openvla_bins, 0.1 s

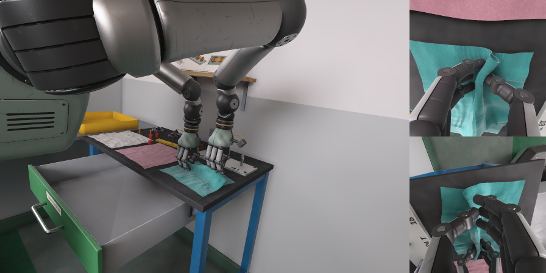R 48 112 755, -12 96 24, -68 10 -73, 0, tips 0 -6 144, 23 2 146, 0 8 148, -23 2 146. L -73 120 879, -13 96 25, 69 -10 72, 14, tips 0 17 142, 23 3 144, 0 -15 145, -23 -10 145. Base. Camera 1153, 11 -96 -25

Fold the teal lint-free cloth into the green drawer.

128 128 128 128 128 128 0 128 128 128 128 128 128 128 128 128 128 128 128 128 128 128 128 128 128 0 128 128 128 128 129 128 128 128 128 128 128 128 128 128 128
